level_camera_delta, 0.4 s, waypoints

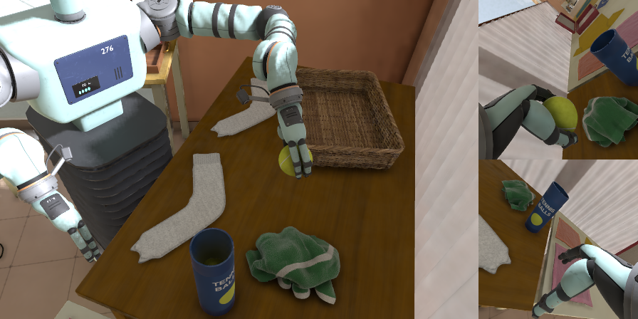R -312 578 364, -1 100 0, 72 0 -70, 81, tips 13 -10 103, 18 89 104, 3 90 105. L 111 479 474, 18 97 -15, -22 19 96, 55, tips 13 -5 104, 18 -73 105, 3 -73 106. Base. Camera 1514, 0 70 71, 100 0 0

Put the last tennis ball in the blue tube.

R500500500500500500500 L399471397499503509485t500488500i500508500m500506500 B500500500
